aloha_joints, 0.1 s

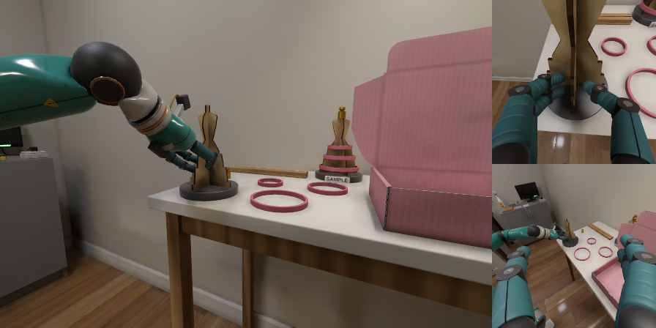R joints 2 91 90 144 -67 56 -57, 336 -187 371, 70 65 -29, 67 -74 -6, 126, tips 0 -75 146, 12 74 147, -12 74 147. L joints 69 65 -34 126 -147 72 -38, 604 172 70, 79 -19 -58, -28 -96 -6, 26, tips 0 22 145, 12 -21 146, -12 -21 147. Torso joints 352. Base. Head 8 8. Camera 183 13 133, 98 14 -14, 14 -99 0
[1.197, 1.138, -0.600, 2.202, -2.562, 1.257, -0.667, 0.20, 0.000, 0.022, 0.145, 0.012, -0.021, 0.146, -0.012, -0.021, 0.147, 0.031, 1.582, 1.571, 2.510, -1.168, 0.974, -0.986, 1.00, 0.000, -0.075, 0.146, 0.012, 0.074, 0.147, -0.012, 0.074, 0.147, 0.352, 0.000, 0.000, 0.000, 0.140, 0.140]

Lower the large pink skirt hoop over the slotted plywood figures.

[1.194, 1.149, -0.591, 2.220, -2.555, 1.264, -0.661, 0.23, 0.000, 0.025, 0.145, 0.012, -0.023, 0.146, -0.012, -0.024, 0.146, 0.031, 1.582, 1.572, 2.510, -1.168, 0.974, -0.986, 1.00, 0.000, -0.075, 0.146, 0.012, 0.074, 0.147, -0.012, 0.074, 0.147, 0.352, 0.000, 0.000, 0.000, 0.138, 0.140]
